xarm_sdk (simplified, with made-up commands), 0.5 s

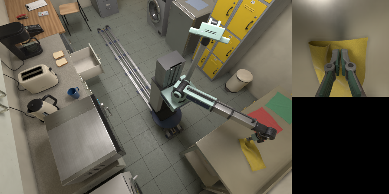R 718 260 905, 0 0 -100, 37 93 0, 2. Base. Camera 441 -641 2154, -38 24 -89, 51 86 1
arm.set_servo_cartesian([718.1, 260.0, 905.4, 180.0, 0.3, 158.1])
arm.set_gripper_position(21)
base.move(0.0, 0.0, 0.0)

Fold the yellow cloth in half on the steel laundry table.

arm.set_servo_cartesian([736.4, 268.6, 943.5, 180.0, 0.3, 157.1])
arm.set_gripper_position(14)
base.move(-0.1, 0.0, 0.0)
